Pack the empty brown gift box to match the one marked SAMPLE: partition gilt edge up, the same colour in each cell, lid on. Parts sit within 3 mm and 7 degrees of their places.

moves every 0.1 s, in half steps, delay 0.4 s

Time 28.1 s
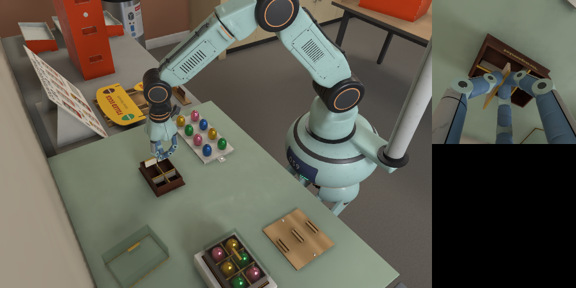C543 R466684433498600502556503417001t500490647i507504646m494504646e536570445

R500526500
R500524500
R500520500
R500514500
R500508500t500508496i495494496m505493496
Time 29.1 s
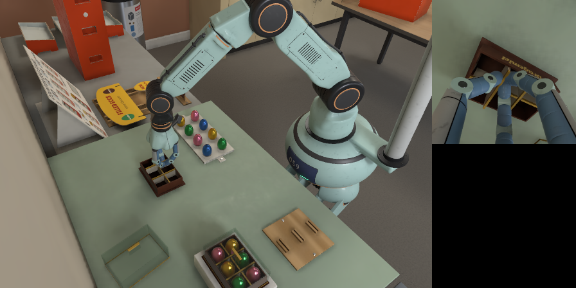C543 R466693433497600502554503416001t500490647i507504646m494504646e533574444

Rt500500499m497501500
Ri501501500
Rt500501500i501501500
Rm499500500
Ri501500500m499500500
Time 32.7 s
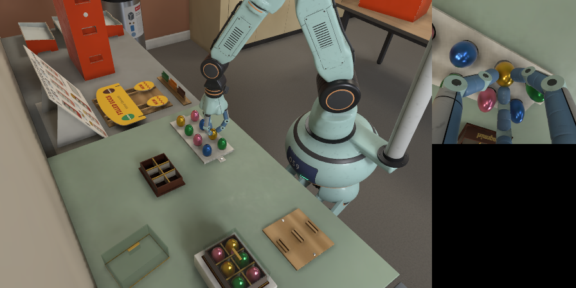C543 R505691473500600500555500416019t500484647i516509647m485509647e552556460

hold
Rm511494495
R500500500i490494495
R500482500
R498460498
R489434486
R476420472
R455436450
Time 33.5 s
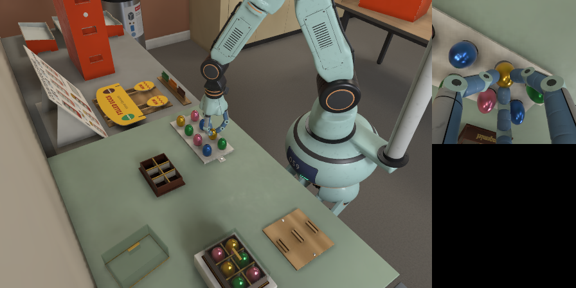C543 R505691473500600500555500416017t500485646i515509646m486508646e552556460

R437462431
R425480421
R424492420
R424498420
R427500421
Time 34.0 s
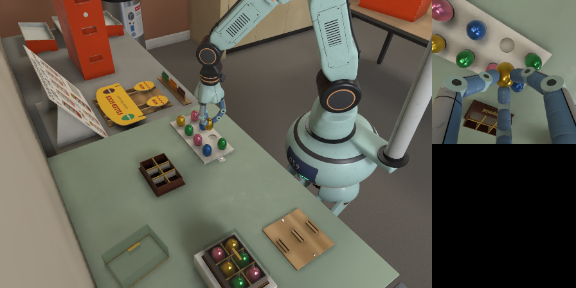C543 R500675467500600500555500416017t500485646i515509646m486508646e561552457

R424500420
R424502420
R427508421498498500500
R432514428
R450524447
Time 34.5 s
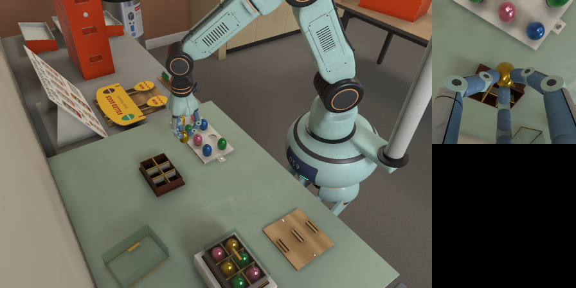C543 R480672445500600501555501416017t500485646i515509646m486508646e550559451

R471530469
R487520488
R498506498
hold
hold
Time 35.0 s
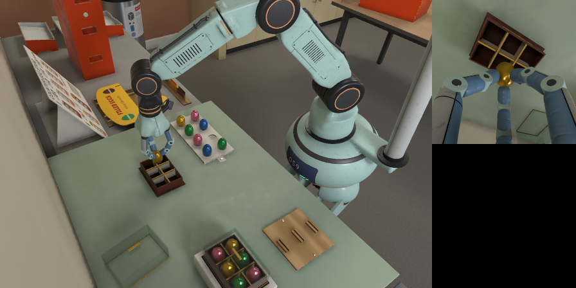C543 R462674426501600501556500417017t500485646i515509646m486508646e535572443

R500500500
hold
R498508500
R496522501
R496534501
R496538501
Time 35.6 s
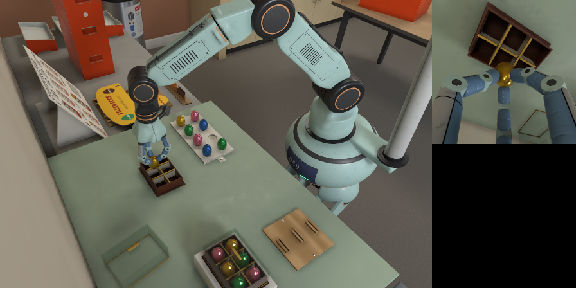C543 R460678423500600500556500417017t500485646i515509646m486508646e534574442

R500538500
R500536500
R500528500
R500518500
R500510500t500504498i495496497m505497497
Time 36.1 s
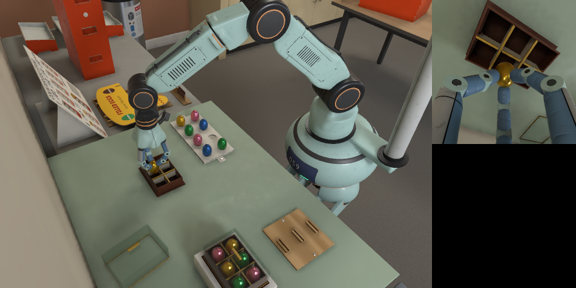C543 R459684423500600500556500417017t500485646i515509646m486508646e531577441

R500504500t500499500i499500500m501500500
Rt500498500i502501500m498501500
Rt500496500i503502500m496502500
Rt500493500i506503500m494503500
Ri506503500m495503500
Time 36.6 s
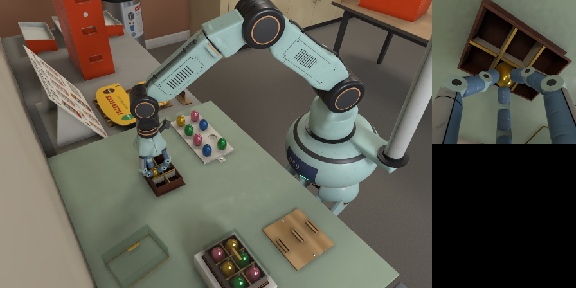C543 R459691423500600500556500417017t500484646i515509646m486508646e529579441

Ri502501500m497502500
hold
hold
hold
R500480500
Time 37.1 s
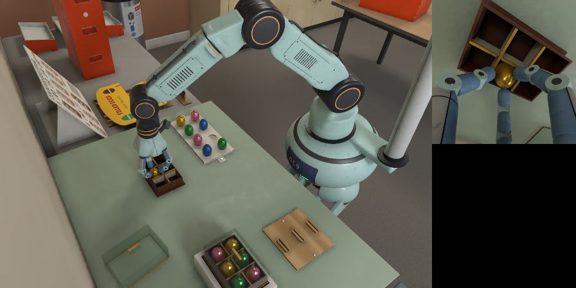C543 R459691423500600500556500417031t500477647i521512646m480511647e529579441

R500462502500502500500
R504456507500514500500
R507462515500528500500t500496500i504502500m497502500
R517470533500534500500
R525478550500536500500m497502500
R530486565500536500500
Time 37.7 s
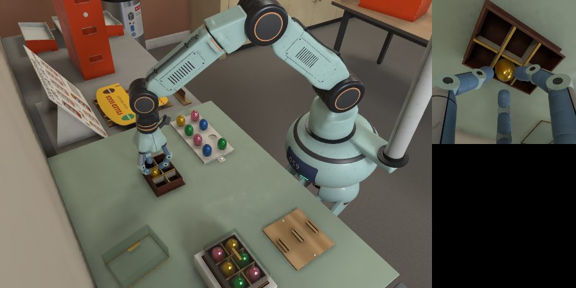C543 R459686424500600500554500416032t500476647i521512646m479512647e530577441

R533494571500536498500t500499500
R533498571500536498500
R530498569500536500500
R530498567502538500500
R532498567502538500500
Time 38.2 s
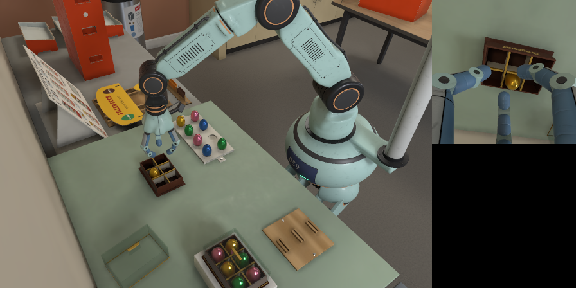C543 R465679436499600500524500403040t500472647i524514646m476514647e536570446

R532498567500536500500
R532498569500536498500
R533500571500536498500
R533504571502536500500
R529510563502536500500
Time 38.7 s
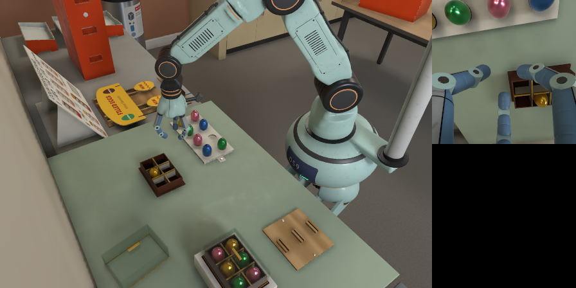C543 R473679453499600500492500400041t500471647i525514646m475514647e542564454

R523516554500536500500
R515522534500532500500
R508522517502526500500
R503514505502516498500
hold
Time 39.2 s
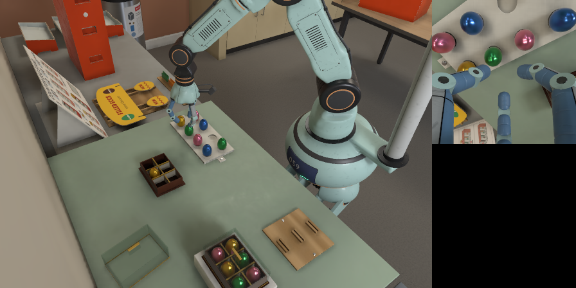C543 R481680472499600500458500409041t500471647i525514646m475514647e546560460

R500500500500500500500
hold
R500502500
R498514500
R498528500t500506500i495498500m505497500
R500530500t500512500i490495500m510494500
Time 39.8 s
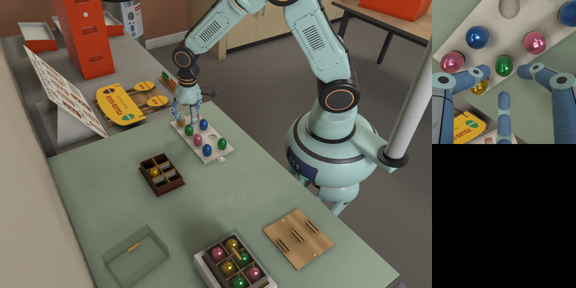C543 R484684477500600500441500419041t500471647i525514646m475514647e544561462

R502528500t500512500i490495500m510494500
R500520500t500502499i498499499m503498499
R500512500t500505498i493496497m507496497
Rt500509496i490494495m510494495
R500502500t500507498i492495497m508495497
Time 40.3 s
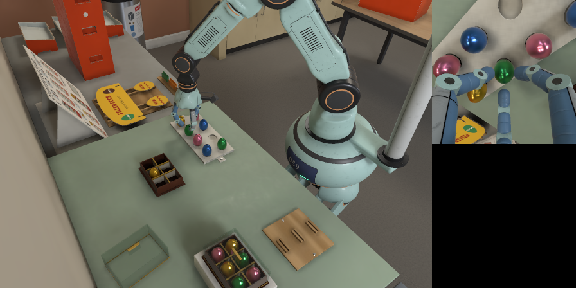C543 R483689477500600500442500419026t500480647i519511647m481511647e542563462

Rt500507498i492495497m508495497
Rt500507497i491494496m509494496
Rt500508496i490494495m510494495
hold
R500498500
R500480498t500508497
R498460490
R488450460
R477450425
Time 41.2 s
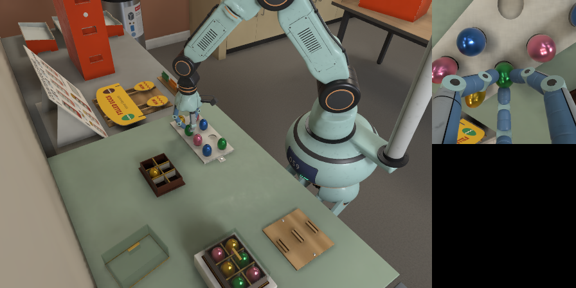C543 R483691477500600500442500419017t500484646i515509646m486508646e540564463

R468460404
R467472399
R467478399498498500500
R467480397
R467484397
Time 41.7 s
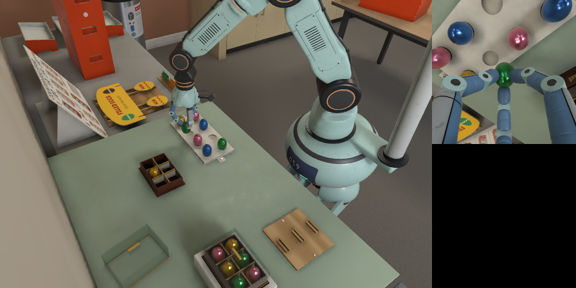C543 R481681468500600500442500419017t500484646i515509646m486508646e545561459

R467490401
R477508427
R485522456
R492518481
hold
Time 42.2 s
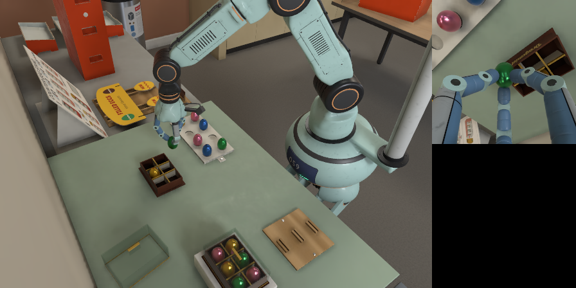C543 R472675440500600500442500418017t500484646i515509646m486508646e543563449

hold
hold
hold
hold
R500500502
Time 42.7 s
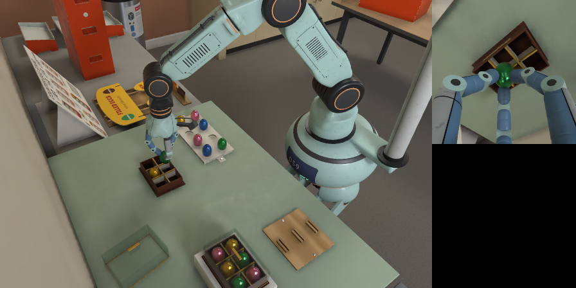C543 R468678429500600500442500418017t500484646i515509646m486508646e540567444

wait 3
R502514502
R502530502
R500538500
R500540500
R500538500
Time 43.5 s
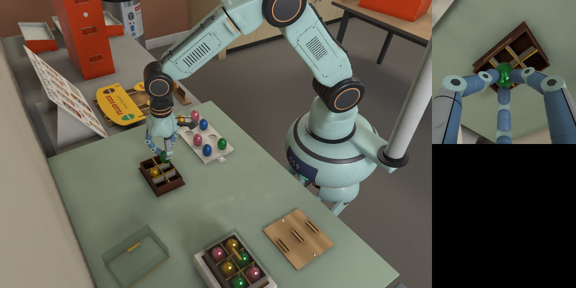C543 R469678429500600500442500418017t500484646i515509646m486508646e540567445

R500534500
R500524500
R500514500t500506497i493496497m508496497
R500506500t500502499i497499499m503499499
Rt500499500i501500500m499500500
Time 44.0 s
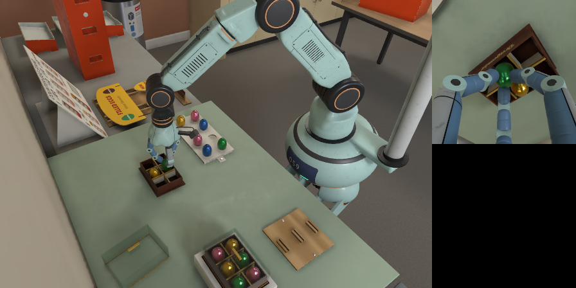C543 R469687429500600500442500418017t500484646i515509646m486508646e536571444

Rt500497500i503501500m497501500
Rt500495500i504502500m496502500
Rt500494500i505503500m495503500
Ri503502500
hold
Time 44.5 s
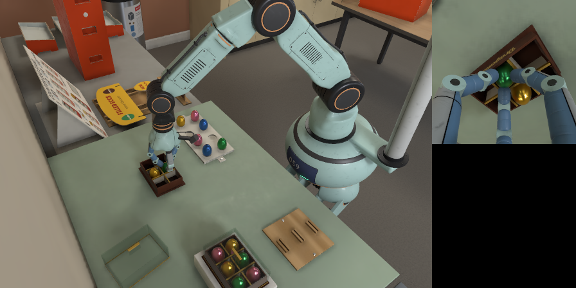C543 R469691429500600500442500418019t500483646i515509646m485509646e534573443

hold
hold
R500482500
R504462501
R521448514
R541450528t500496500i504502500m496502500
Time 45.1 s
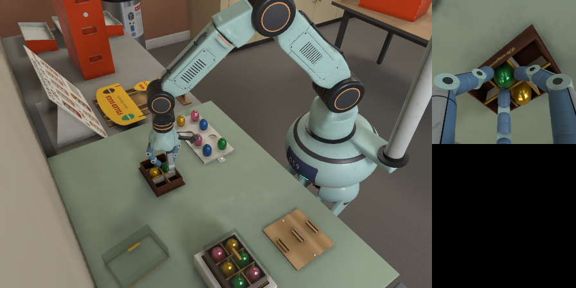C543 R469691429500600500442500418032t500476646i520512646m479512646e534573443

R564464542
R580482553
R585494558
R587498558t500499500
R587498556
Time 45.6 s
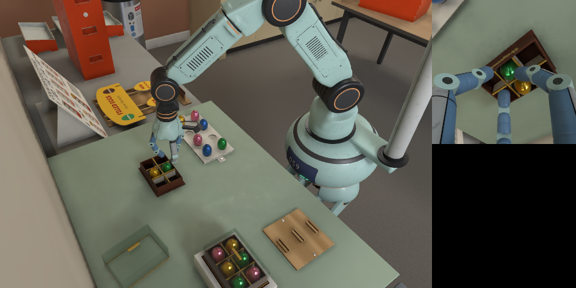C543 R473682432499600500442499418034t500475646i521512646m478512646e541566446

R587498558502502498500
R583504558
R578512553
R557522537
R531528520
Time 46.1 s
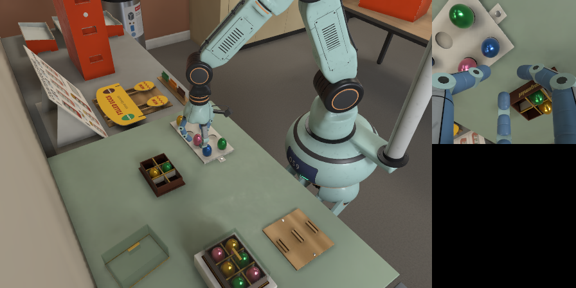C543 R494679446499600499442499418040t500472646i524514646m475514646e557554452

R512520508
hold
R500500500
hold
R500502500
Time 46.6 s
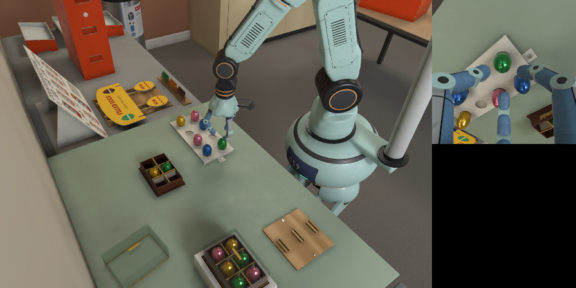C543 R513683460500600499442499419041t500471646i524514646m475514646e565551455

R498514500
R498528500t500506500i496498500m505497500
R498532500t500512500i491495500m510494500
R500528500t500512500i491494500m510494500
R500520500t500501500i498499500m502499500
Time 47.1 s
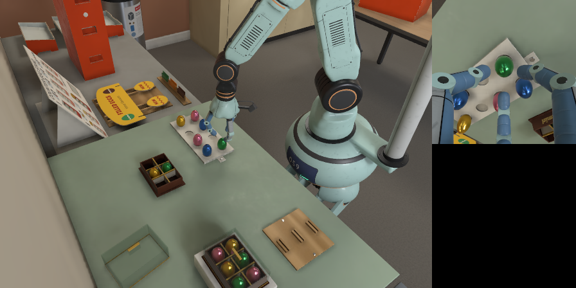C543 R514684460500600500442500419041t500471646i524514646m475514646e564551455

R500512500t500504498i495497498m506497497
Rt500508497i491495496m509495496
R500502500i490494496m510495496
Rt500508497i490494496m510495496
Ri489494495m510494495
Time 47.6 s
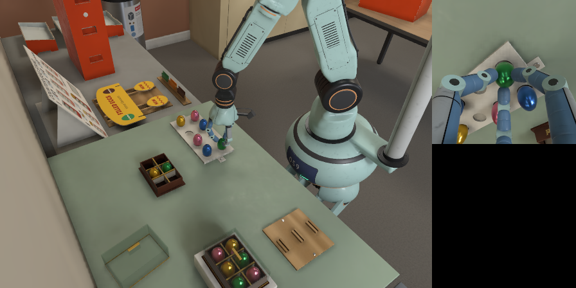C543 R513691460500600500442500419023t500481647i517510646m484509647e558554455

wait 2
R500498500
R500482500
R500460498t500507497i492494496m508496496
R490432490t500505498i494495497m507497497
R475418477
R452434455t500506497i492495496m508496496
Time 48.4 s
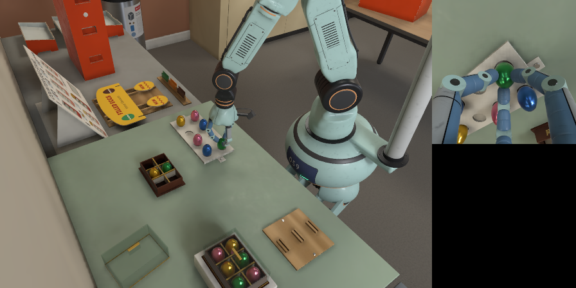C543 R513691460500600500442500419019t500483646i515509646m485508646e557554455

R432460436t500508497i491495496m509495496
R422480428t500509496i489494495m510495495
R419490425t500507497i491495496m508496496
R422498426t500507496i490494495m509495495
R422500426t500508496m510495495
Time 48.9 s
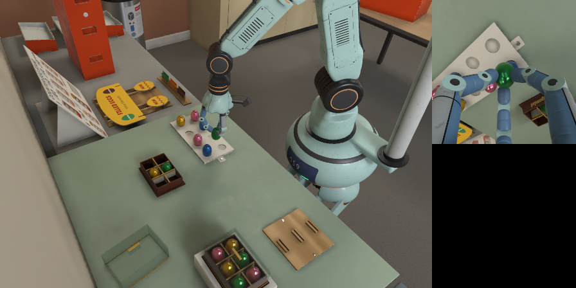C543 R506674453500600500442500419019t500483646i516509646m485508646e568550454

R420500427
R422500426i490493495
R422506426
R427514431
R447524452498498502500
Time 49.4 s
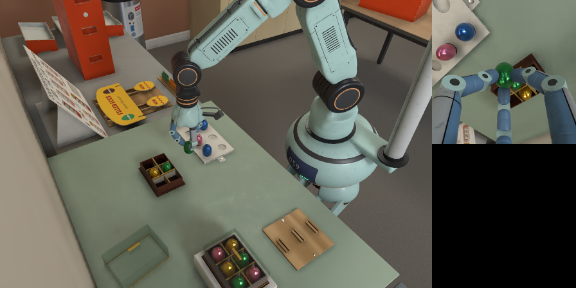C543 R486672434501600501442501419018t500483646i516510646m485508646e554557448

R470530473
R488520490
Rt500505498i493495496m506497497
hold
hold
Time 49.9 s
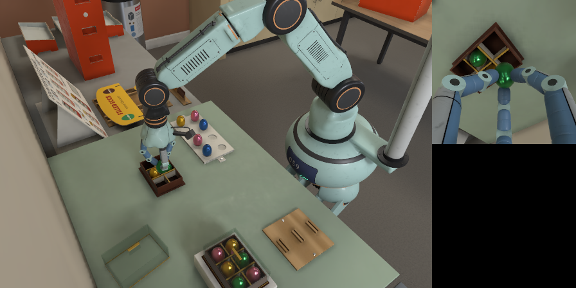C543 R467676415500600501442501418018t500483646i516509646m486508646e539570440

R500514502
R498530502
R498538502
R500538500
R500538500
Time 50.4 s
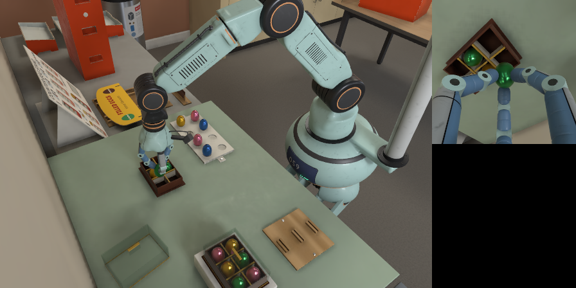C543 R466678415500600500442500418019t500483646i516509646m485508646e537571439

R500536500
R500524500
R500514500t500504498i494497497m505498498
R500506500t500501499i498499499m502499499
Rt500499500i501500500m499501500
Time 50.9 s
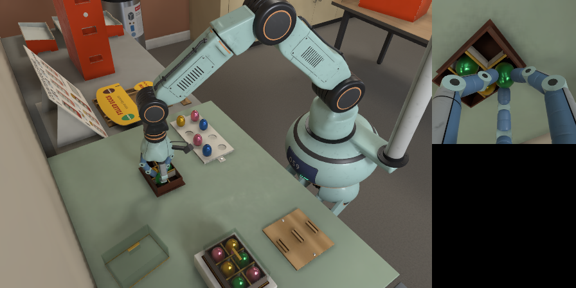C543 R466687415500600500442500418019t500483646i516509646m485508646e534575438

Rt500497500i503501500m497502500
Rt500496500i504502500m496502500
hold
Rt500497500i501501500m497501500
Rt500498500i500501500m498501500
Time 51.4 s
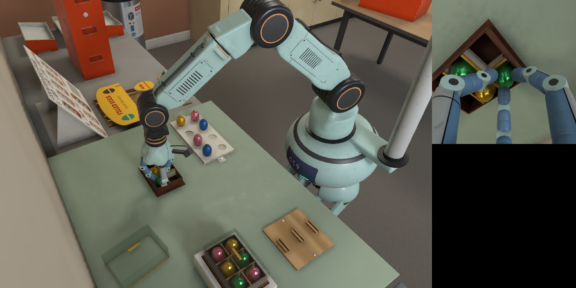C543 R466691415500600500442500418021t500482646i517510646m484509646e532577437

hold
Ri501500500
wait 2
R502502498
Rt500504500i496498500m503498500
R502502498
Rt500504500m503498500
Rt500504500i496498500m504498500
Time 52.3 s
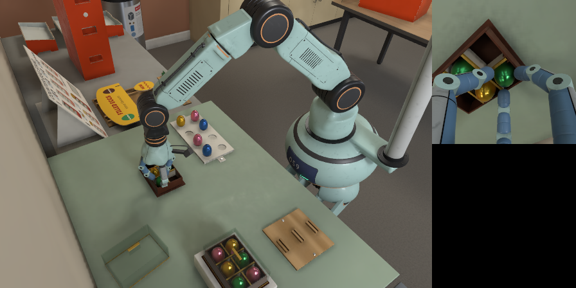C543 R466691415500600500442500418031t500477646i521512646m480511646e532577437

Rt500504500i496498500
Rt500499500i496498500m504498500
Rt500502499i497498498m503498498
Rt500505497i494496496m506496496
Rm506497497
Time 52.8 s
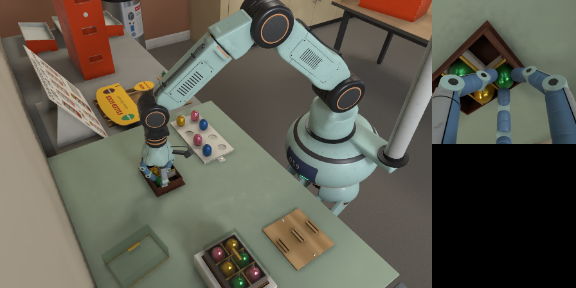C543 R466691415500600500442500418022t500481646i517510646m483509646e532577437

R498500500t500506498
R496498501
Ri494497498
Rt500504499i496497498m505497498
Rt500501499i498499499m502499499
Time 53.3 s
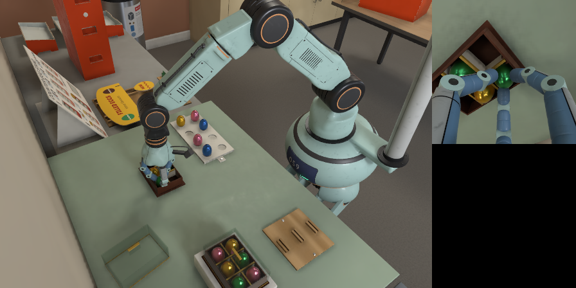C543 R466691415500600500442500418019t500482646i515508646m485508646e532577437

Rt500499500i501500500m499500500
Rt500497500i503501500m497502500
Rt500496500i504502500m496502500
hold
Rt500497500
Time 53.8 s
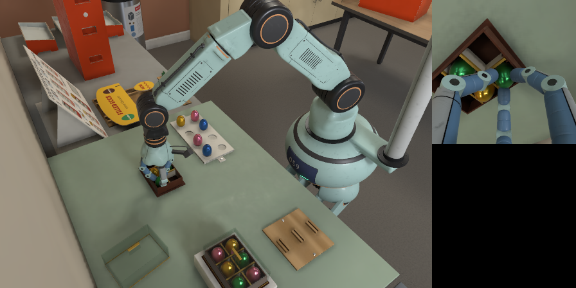C543 R466691415500600500442500418020t500483646i516509646m485509646e532577437

Ri501501500m499501500
Rm499501500
Rt500499500
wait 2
R500480500
R503460504
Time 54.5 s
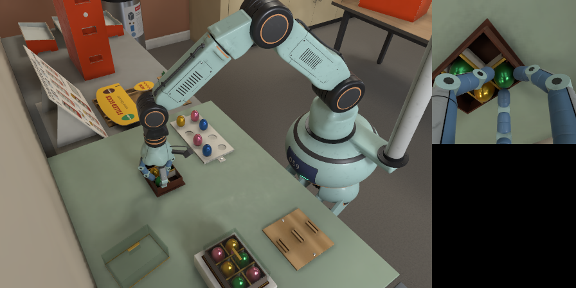C543 R465691415500600500442500418030t500477646i520511646m480511646e532577437

R513448524
R526450548t500495500i505503500m496502500
R539466570
R546484586
R550494594
R552498594
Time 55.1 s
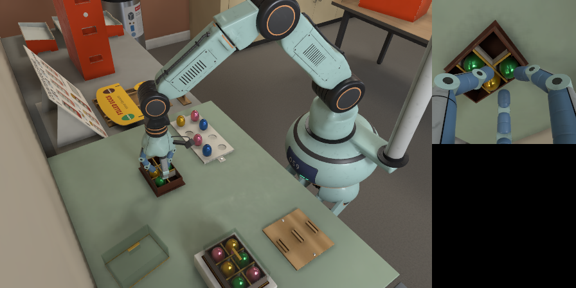C543 R467683418499600500442500418031t500476646i520512646m479512646e536573439

R552498595
R552498594
R550504594
R547512588
R533522561502502498500
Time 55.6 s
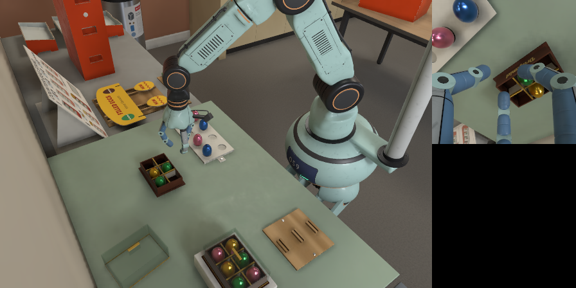C543 R479679440499600499442499418041t500471646i525514646m476514646e546562449

R519528533
R509522514502500500500
hold
hold
hold
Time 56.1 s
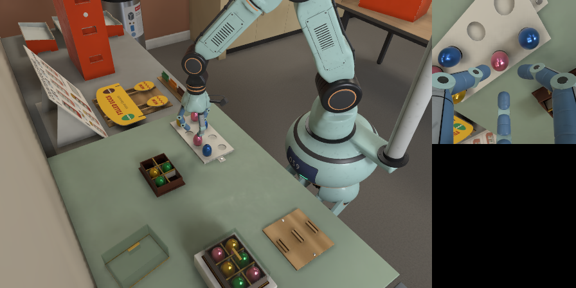C543 R491682463500600499442499419041t500471646i525514646m476514646e552557456

hold
R498514500
R498528498t500505500i495497500m505498500
R500530498t500512500i490494500m510494500
R500526500t500512500i490494500m510494500
R500520500t500503500i498499500m502499500
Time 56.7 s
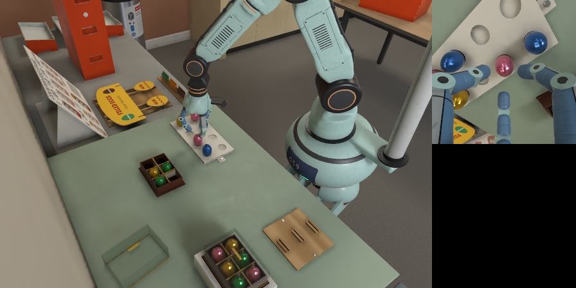C543 R492684464500600500442500419041t500471646i525514646m476514646e551557457

R500512500t500504498i494497497m506497497
R500506500t500507497i490495496m510495496
Rt500506498i492495497m508495497
Rt500506498
Rt500507497i492495496m508495496
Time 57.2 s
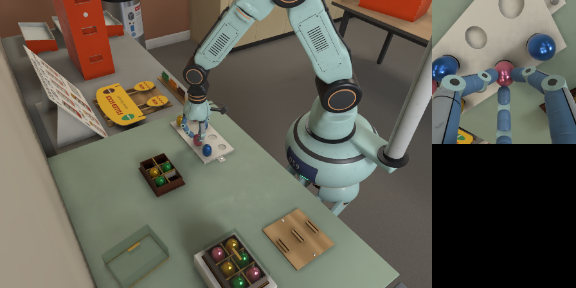C543 R492690464500600500442500419020t500483647i517509647m484509647e546561457

Rt500508497i490494495m509495495
hold
R500498500
R500482498
R496462493
R487450464
R474450434
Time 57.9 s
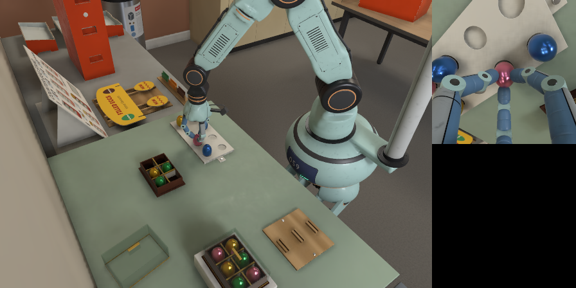C543 R492691464500600500442500419017t500483646i515509646m486508646e546561457

R464460415
R460470406
R460476402
R460478402
R460484404
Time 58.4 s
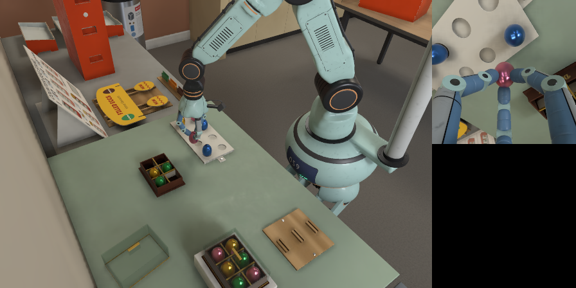C543 R488681455500600500442500419017t500483646i515509646m486508646e551558454

R464492412
R474508432
R484522460
R492518483i491493495m509494495
R497504496498498500500
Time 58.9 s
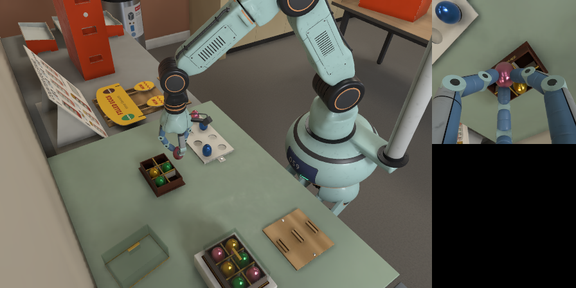C543 R478675431500600501442501419017t500483646i515509646m486508646e547561446

hold
hold
R500514500
R500528500
R500536500
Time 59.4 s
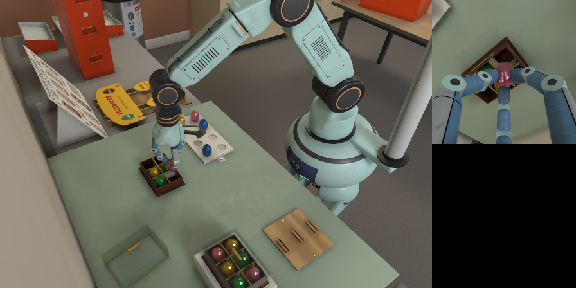C543 R474678420500600500442500418017t500483646i515509646m486508646e543566441

R500540500
R500540500
R500534500
R500524502
R500514502t500506497i493495497m507496497
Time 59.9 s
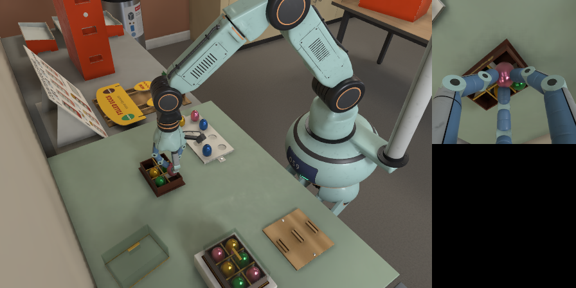C543 R474684421500600500442500418017t500483646i516508646m486508646e541568441

Rt500502499i498498499m502499499
Rt500499500i501501500m499501500
R500500498t500497500i503502500m497501500
Rt500495500i504502500m496502500
R500500500
